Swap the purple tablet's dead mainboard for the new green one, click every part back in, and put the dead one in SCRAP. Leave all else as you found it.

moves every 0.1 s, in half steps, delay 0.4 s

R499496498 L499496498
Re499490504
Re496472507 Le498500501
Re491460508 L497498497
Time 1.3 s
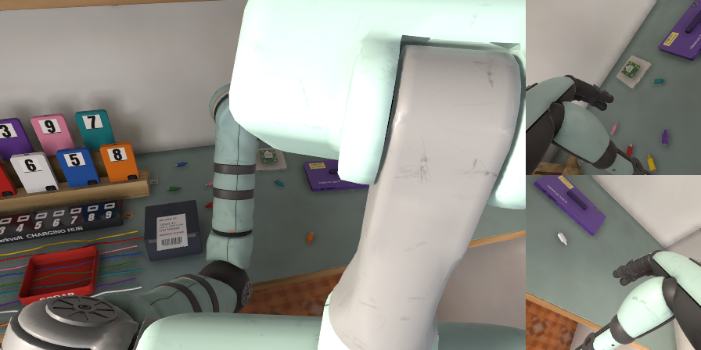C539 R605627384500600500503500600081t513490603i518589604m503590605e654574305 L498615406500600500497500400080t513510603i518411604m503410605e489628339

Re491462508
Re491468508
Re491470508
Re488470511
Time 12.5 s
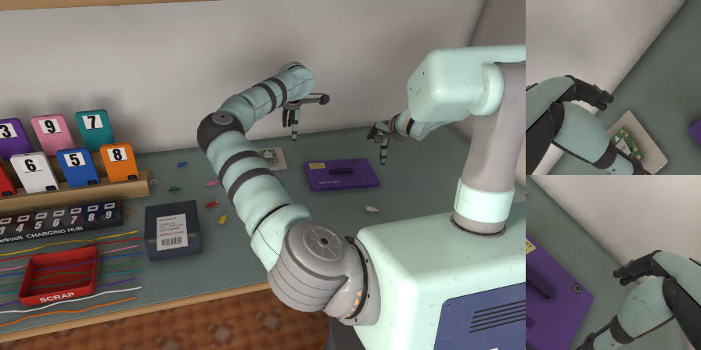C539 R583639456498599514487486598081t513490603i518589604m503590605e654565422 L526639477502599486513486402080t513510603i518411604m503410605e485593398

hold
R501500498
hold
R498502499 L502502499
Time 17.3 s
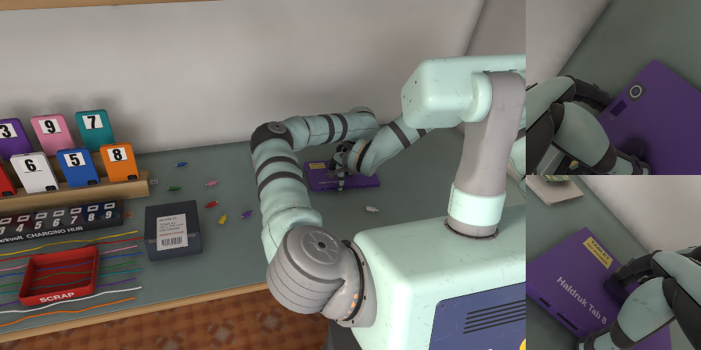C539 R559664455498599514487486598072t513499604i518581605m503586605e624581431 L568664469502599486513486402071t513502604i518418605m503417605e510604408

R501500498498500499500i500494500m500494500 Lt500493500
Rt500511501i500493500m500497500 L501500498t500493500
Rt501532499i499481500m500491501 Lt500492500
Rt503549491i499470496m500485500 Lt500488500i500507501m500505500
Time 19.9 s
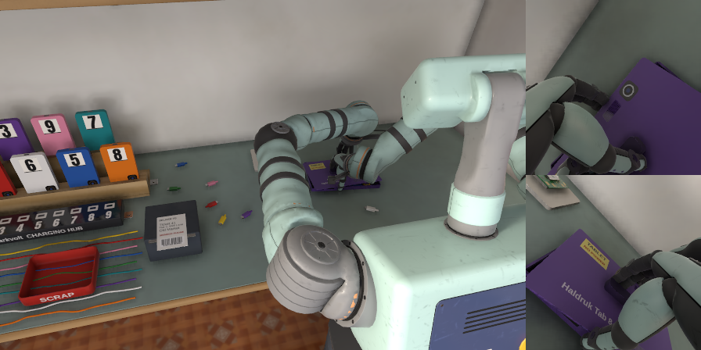C539 R559663454497597522487478597062t512503604i517577605m503579605e622581430 L568663469503597478512477403061t514495605i516421605m504421605e512604409

Rt499499500i499502500m500502500 Lt501501500i499500500m500499500
Rt499499500i500502500m500503500 L499496496t501501500i499500500m500499500
R502488501498500501500t500498499i500504500m500506500 L499488498502500501500t501504500i500497501m500496501
R502478501496500501500t500491499i500508500m500511500 L498478499t500513499i501494500m499491501
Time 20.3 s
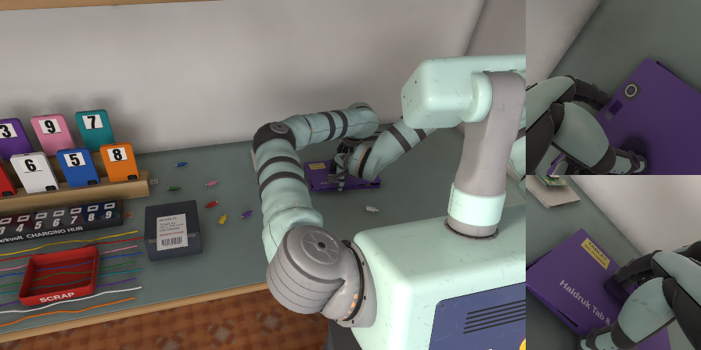C539 R559663454498598519487481597067t513500604i517579605m503580605e623581431 L568663469502598481513481403066t513497604i516418605m504419605e511604408

R500470500496500499500t500487497i501508499 L499470502504500501500t499514498i502493498
R500468500496502499500t500491498m500504500 L499468502504500501500t499509498i502497499m500496500
R500478500t500498499 L498478499
R500490500498500499500t500502501 L499492498502500501500
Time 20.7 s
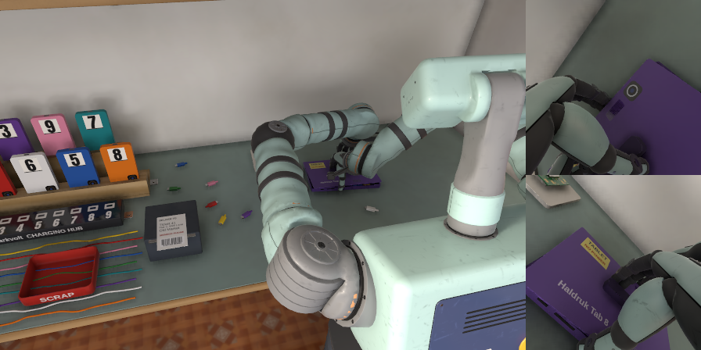C539 R559662455498599517487483598077t512495604i517584605m503586605e624580430 L568661469502598483512483402076t514502605i516414605m504414605e511602408

hold
R501498498 Lt500500501
hold
hold
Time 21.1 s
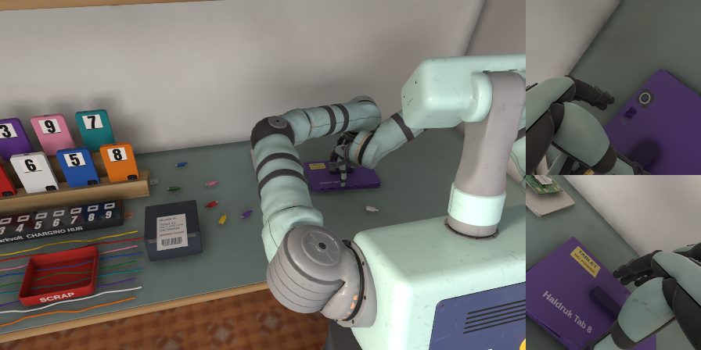C539 R559657455498599515488485598081t512488602i518589604m503590605e626577430 L568657469501599485513485402080t513511603i518413605m504410605e511600408

hold
hold
hold
hold
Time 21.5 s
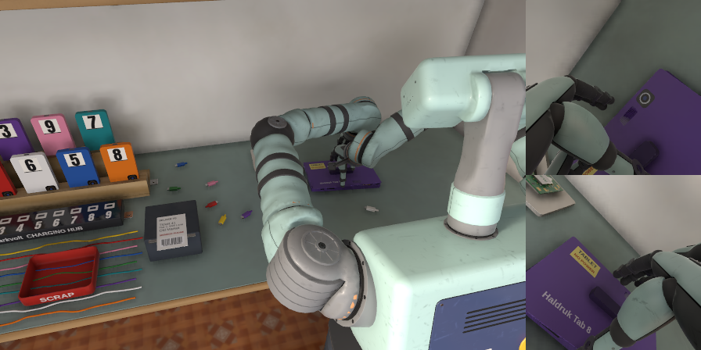C539 R559658455498599515488485598081t512489603i518589604m503590605e626577430 L568657470501599485513485402080t513511603i518413605m504410605e511600408

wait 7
Rt500510501i500492501m500495500 L499492518t500495502i500504501m500505500
Rt500515501i500486501m500489500 L496490543t500489502i500510501m500511500
Rt500516501i500485501m500487500 L489486561t500488501i500510500m500511500
Rt500513500i500488500m500487500 L477482564502500499500t500488500m500511500
Rt500513500i500488500m500488500 L452480543t500490500i500506499m500512500
Rt500513500i500488500m500488500 L425480516t500489500i500510500m500512500
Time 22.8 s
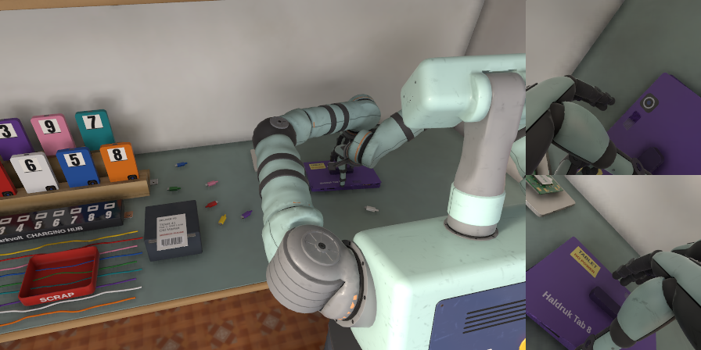C539 R559657455498599515488485598073t513497604i518581605m503585605e626577430 L568657474501599485513484402077t513506604i518418606m504415605e514601409

Rt500505500i500493500m500488500 L407478496t500488500i500511500m500512500
Rt500503500i500495500m500493500 L404478485502502499500t500489500i500511500m500512500
Rt500503500i500497500m500495500 L421482479502510499500t500490500i500512500m500512500e419494477
Rm500497500 L443488475504520499500t500490500i500512500m500511500e430498476
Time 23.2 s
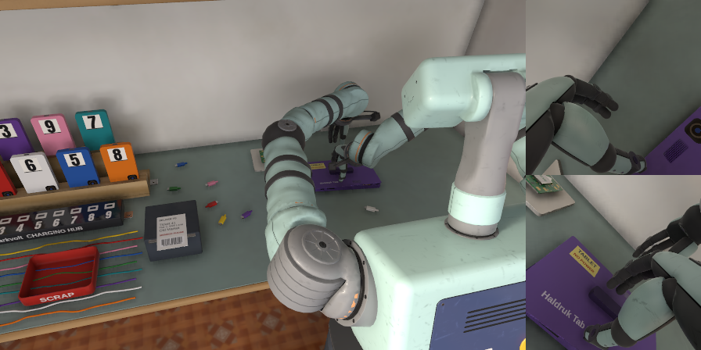C539 R559658455498599515488485598041t512513604i518565605m503569605e626577430 L558653484502599485513485402051t513493605i518429606m504430606e512603409

R507494506496500501500t500503500i500496500m500498500 L462494474507528498500t500494500i500507500m500506500e440510479
R510492515492500500500t501515496i500489497m500494498 L476496476507532496500t500495500i500504500m500503500e446516476
R516492523488500499500t501504500i500498500m500499500 L482498476507534496500t500497499i500504499m500502499
R518492526486500498500t500498500i500504500 L482496474507534496500t501488496i500509497m500505498
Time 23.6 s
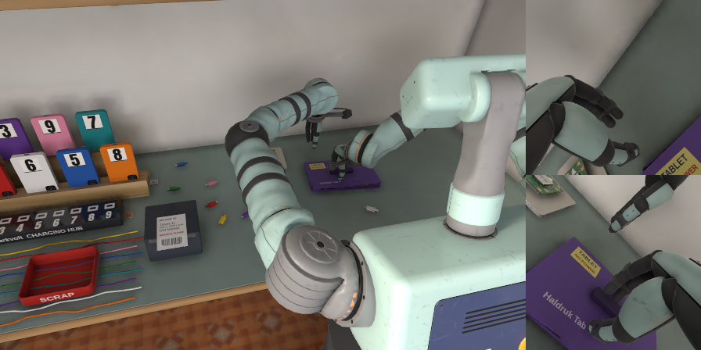C539 R559658455498599515488485598030t512518604i518560605m503561605e626577430 L540650480502599488505488401024t513480605i518443606m504444606e494601403

R516492523486500498500 L482496474508534494500t500498500i500500499m500501500
R513492518488500499500t500495501 L482496474508536494500i500497501
R507492510 L482498476507536496500
L482498476507534496500
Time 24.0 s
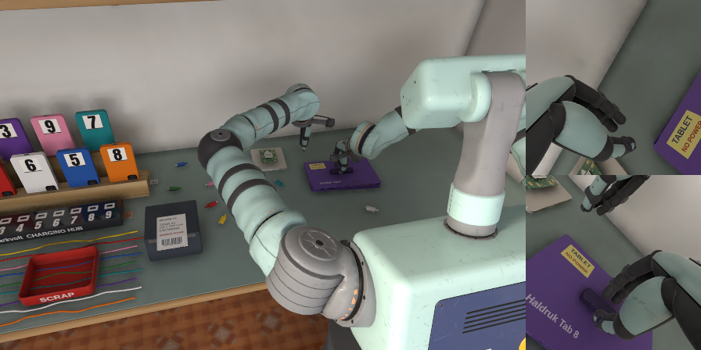C539 R562656460499600506488494599021t513524604i518556605m503559605e631578430 L535650475502600494479494402011t513473604i518450605m504448605e482604398

L481498474507534496500
L481498474507536496500
L482498476508536494500
L482498476508534494500
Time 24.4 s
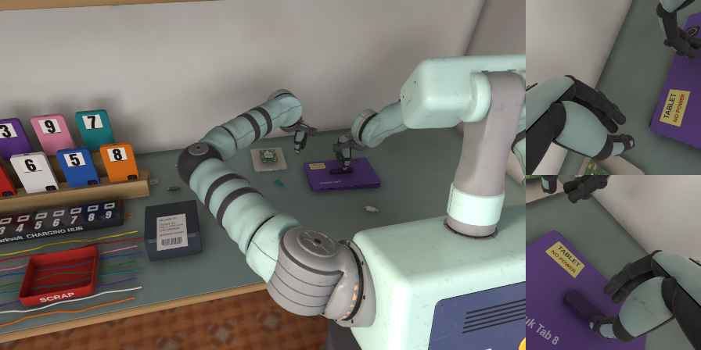C539 R563656463500600501488499599028t513519605i518560605m503559605e633578431 L531650471505600500454502411013t513474605i518447606m504448605e474608392

L482498474507534496500
L482496476507536496500
L484496477507534496500
L486498477507532496500
